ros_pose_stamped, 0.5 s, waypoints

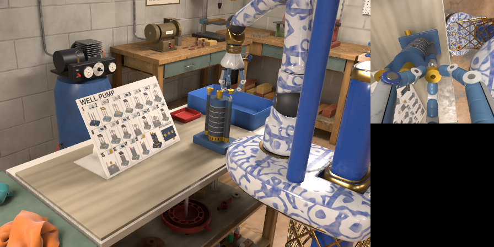R 364 -102 280, 0 0 -100, -75 66 1, 21, tips 0 -18 146, 18 10 146, -15 9 146. Base. Camera -424 1081 737, 60 -70 -40, -75 -66 4
pose: {position: {x: 0.3636, y: -0.1023, z: 0.2796}, orientation: {x: 0.411, y: -0.912, z: -0.002, w: 0.001}}
gripper: {position: 0.0213}
thumb: {thumb_x: 0.0000, thumb_y: -0.0183, thumb_z: 0.1462}
index: {index_x: 0.0178, index_y: 0.0099, index_z: 0.1465}
middle: {middle_x: -0.0146, middle_y: 0.0091, middle_z: 0.1463}
base: {forward: 0.0000, left: 0.0000, turn_left: 0.000}

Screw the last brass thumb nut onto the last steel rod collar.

pose: {position: {x: 0.3637, y: -0.1055, z: 0.2686}, orientation: {x: 0.415, y: -0.910, z: -0.002, w: 0.001}}
gripper: {position: 0.0058}
thumb: {thumb_x: 0.0000, thumb_y: -0.0102, thumb_z: 0.1429}
index: {index_x: 0.0048, index_y: 0.0027, index_z: 0.1397}
middle: {middle_x: -0.0042, middle_y: 0.0056, middle_z: 0.1421}
